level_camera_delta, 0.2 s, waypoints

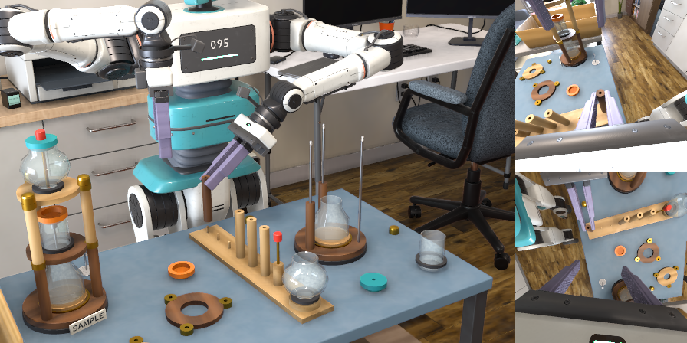R -206 519 1407, 0 100 0, 20 0 -98, 100. L -122 640 1482, -69 64 -34, -44 0 90, 19. Base. Camera 779, -1 39 92, 100 2 0

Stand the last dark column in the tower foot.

R500500500 L520460496500500500491 B500500500
